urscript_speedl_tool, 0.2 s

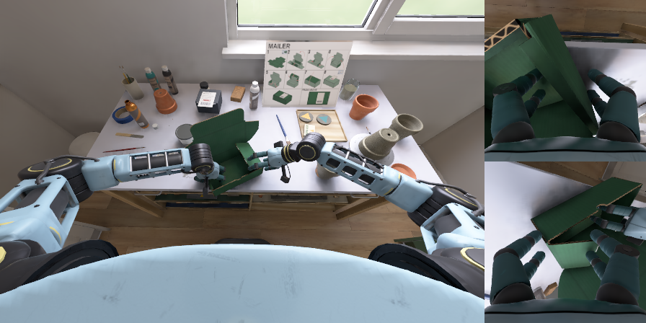R 66 553 314, -60 78 18, -79 -55 -26, 70, tips 19 -41 131, 19 44 132, -19 42 131, -19 -41 131. L -130 622 292, -3 98 19, -100 -3 -1, 63, tips 18 40 131, 19 -39 131, -19 -41 131, -19 44 131. Base. Head 1 60. Camera 1394, 0 86 51, 100 0 0

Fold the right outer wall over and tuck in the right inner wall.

speedl(in_tool([0.005, -0.018, -0.031, 0.05, 0.59, -0.20]), a=5) # right
rq_move(78) # right
set_thumb([0.000, 0.000, 0.000]) # right
set_index([0.000, 0.000, 0.000]) # right
set_middle([0.000, 0.000, 0.000]) # right
set_ring([0.000, 0.000, 0.000]) # right
speedl(in_tool([0.002, -0.002, 0.009, 0.00, 0.00, 0.00]), a=5) # left
rq_move(145) # left
set_thumb([0.000, 0.000, 0.000]) # left
set_index([0.000, 0.000, 0.000]) # left
set_middle([0.000, 0.000, 0.000]) # left
set_ring([0.000, -0.005, 0.000]) # left
set_base([0.000, 0.000, 0.00])
set_head([0.00, 0.00])
